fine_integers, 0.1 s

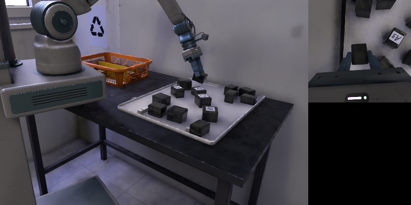R 670 -66 71, 18 -42 -89, -92 -39 0, 42. Base. Camera -159 -853 379, 54 75 -38, 82 -58 3
66955,-6569,7118,23593,-15583,5711,4248,0,0,0

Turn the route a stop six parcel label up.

64769,-12233,8836,23578,-18917,2253,3866,0,-1,-3
